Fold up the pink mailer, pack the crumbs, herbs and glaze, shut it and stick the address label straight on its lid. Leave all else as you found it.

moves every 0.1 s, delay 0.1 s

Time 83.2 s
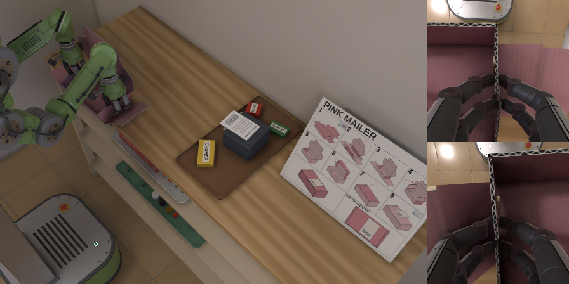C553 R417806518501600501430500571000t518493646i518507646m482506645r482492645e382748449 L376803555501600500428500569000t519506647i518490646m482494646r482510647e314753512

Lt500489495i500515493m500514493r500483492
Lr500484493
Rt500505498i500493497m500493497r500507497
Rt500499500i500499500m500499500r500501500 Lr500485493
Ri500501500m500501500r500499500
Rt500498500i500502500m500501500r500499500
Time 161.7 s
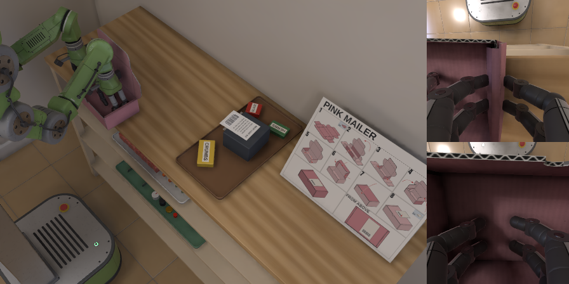C553 R412809526500600501430499572030t518477646i518524646m482523646r482478646e383752455 L386803551511598487436517575014t518512644i518482645m482482645r482512643e318755514

Ri500507503 Lt500489495i500524489m500524489r500482492
Lt500488494i500525488m500525488r500481491
Lt500487494i500526487m500527487r500480491
Lt500486494i500528486m500528486r500479490
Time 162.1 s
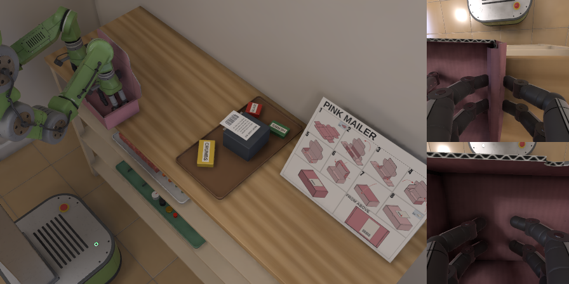C553 R412809526500600501430499572030t518478647i518524647m482523646r482478647e383752455 L386803551511598487436518575013t518512644i518482645m482483645r482512643e318755515

Ri500506502 Lt500486493i500529485m500529485r500478489
Rt500499500 Lt500485492i500530484m500530484r500477488
Rr500496501 Lt500484492i500531483m500531483r500476487
Rt500498500 Li500532483m500532483r500475487
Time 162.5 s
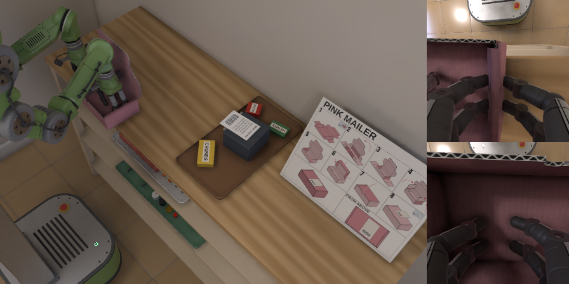C553 R412809526500600501430500572030t518478647i518524647m482523646r482478646e383752455 L386803551511598487436518575013t518512644i518483645m482483645r482512643e318755515

Lt500483491i500533481m500533481r500474486
Ri500506503
Lt500481490i500534479m500535479r500472484
Rt500499501i500506503 L498499502
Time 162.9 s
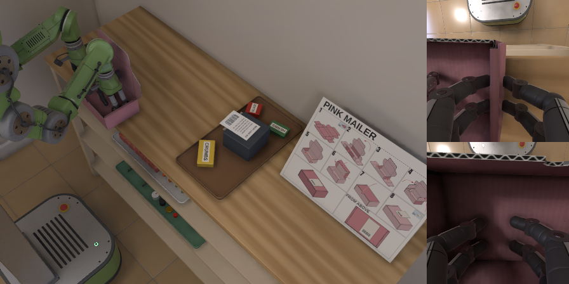C553 R412809526500600501430499572030t518477646i518523646m482523646r482477646e383752455 L386803551511598487436517575007t518510643i518487643m482488643r482510643e318755515

Ri500506503 Lt500482490i500527484m500527484r500473483
L499498501498500498500i500528483m500528483r500472483
L497497503491500492500t500481489i500529482m500529482r500471482
L496496505486500487500i500530481m500530481r500470481
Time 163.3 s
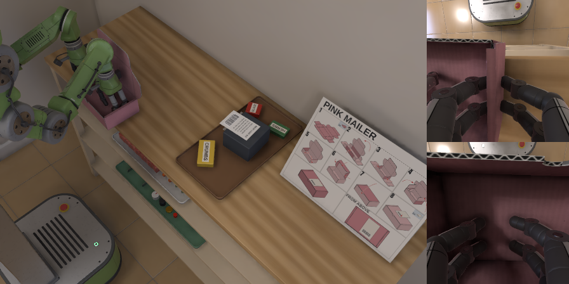C553 R412809526500600501430499572030t518477647i518523647m482523646r482476647e383752455 L386804551514598484436521574004t518509643i518489642m482490643r482509642e317755515

Ri500506502 L496496505486500487500i500532479m500532479
L497496505488500490500t500481488i500535476m500534476r500469479
L498495504493500494500t500481488i500536474m500536474r500468479
L499494502497500497500i500538472m500538472r500468479
